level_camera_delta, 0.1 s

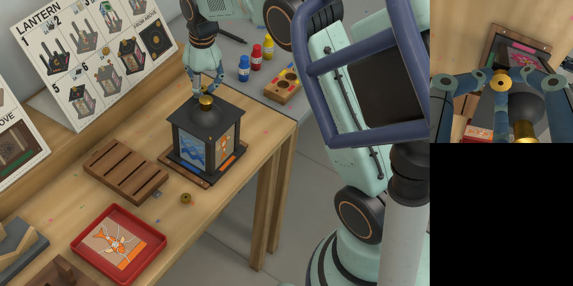R -27 929 1015, 0 100 0, 69 0 -73, 20, tips 0 -19 146, 16 9 146, -14 8 146. Base. Camera 1099, 0 74 67, 100 0 0

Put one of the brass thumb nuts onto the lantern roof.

R500501500500500500486t500502499i498499499m501498499
